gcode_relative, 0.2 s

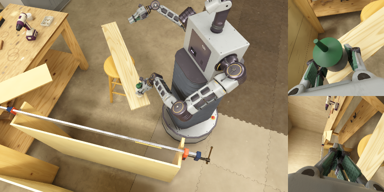R 339 -644 1074, 94 -4 -33, -33 1 -94, 0. L 479 -172 763, 57 -29 -77, -43 -90 2, 58. Camera 688 647 2119, -14 -48 -87, -92 38 -5

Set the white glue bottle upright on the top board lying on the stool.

T2 G91 G1 X9.6 Y-38.2 Z-4.7 A-0.2 B0.5 C-1.5 S52.3
